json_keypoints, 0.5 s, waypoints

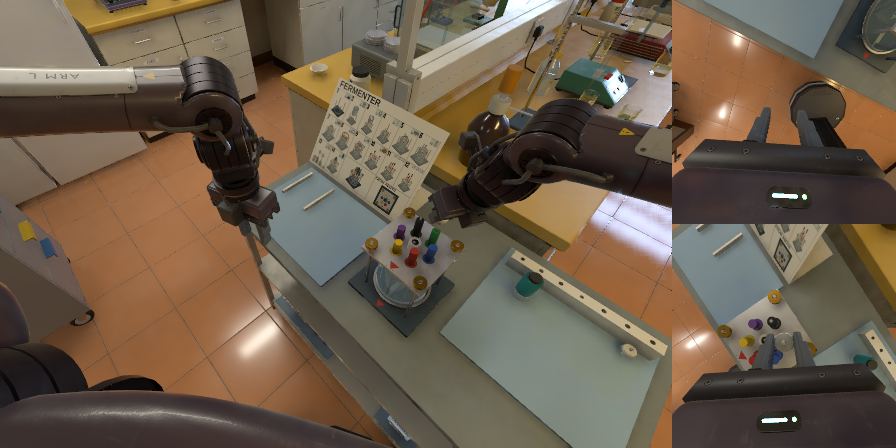R 577 -61 276, 36 22 -91, 52 -85 0, 26. L 430 279 271, 0 0 -100, -19 -98 0, 37. Base. Camera 129 24 749, 60 18 -78, 29 -96 0
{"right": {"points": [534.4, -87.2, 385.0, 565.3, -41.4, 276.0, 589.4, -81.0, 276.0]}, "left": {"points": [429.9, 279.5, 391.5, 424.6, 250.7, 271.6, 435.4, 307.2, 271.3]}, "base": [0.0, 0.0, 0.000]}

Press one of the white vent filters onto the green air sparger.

{"right": {"points": [534.7, -87.4, 373.8, 572.4, -52.8, 264.8, 582.8, -69.9, 264.8]}, "left": {"points": [430.3, 279.2, 391.4, 425.0, 250.5, 271.5, 435.8, 307.0, 271.3]}, "base": [0.0, -0.1, 0.000]}
